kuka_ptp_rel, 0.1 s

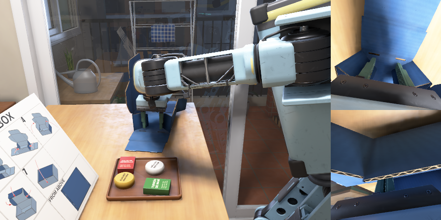R joints 62 37 -52 93 40 -69 29, 591 -225 18, 48 12 -87, -24 97 0, 2. L joints 98 2 -99 65 84 -70 -13, 530 -42 25, 3 -10 -99, 97 22 1, 56. Torso joints 461. Base. Camera 87 892 496, 36 -86 -37, -93 -38 -1

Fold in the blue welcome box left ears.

R: GRIP(0.0)
L: PTP_REL {A1 0.31, A2 3.51, A3 0.08, A4 4.25, A5 -0.58, A6 -0.13, A7 0.77}
L: GRIP(45.0)
